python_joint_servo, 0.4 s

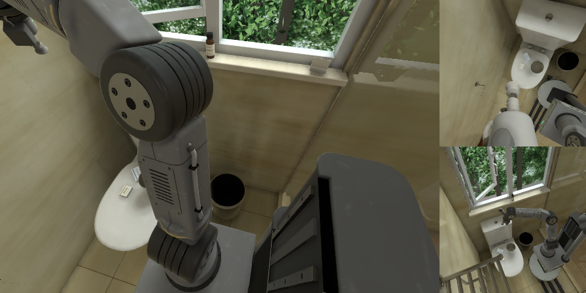R joints -79 -16 -91 77 -25 79 -138, 462 -248 722, 34 -26 -90, -82 -55 -15, 40. Torso joints 343. Camera -40 79 933, 16 -60 -78, -97 -26 0
arm.servo_j([-1.373, -0.275, -1.587, 1.336, -0.440, 1.379, -2.407])
arm.gripper.move(0.040)
torso.move(0.343)

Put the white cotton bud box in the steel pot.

arm.servo_j([-1.349, -0.244, -1.663, 1.493, -0.428, 1.017, -2.181])
